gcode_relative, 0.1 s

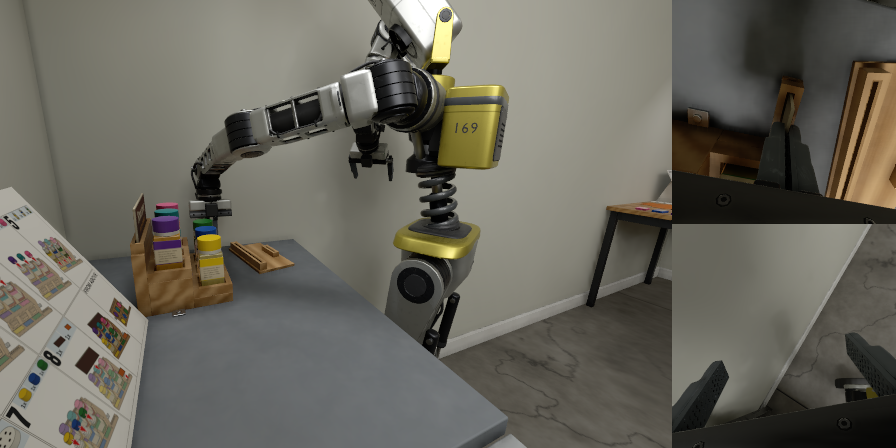R 255 -164 253, 12 -64 -76, -98 -19 0, 110. L 564 243 58, -9 5 -99, -51 -86 0, 2. Base. Camera -195 779 344, 51 -82 -25, -84 -54 4

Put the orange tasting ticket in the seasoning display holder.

T2 G91 G1 X-1.7 Y0.6 Z-1.8 A-1.1 B-1.6 C0.1 S0.0
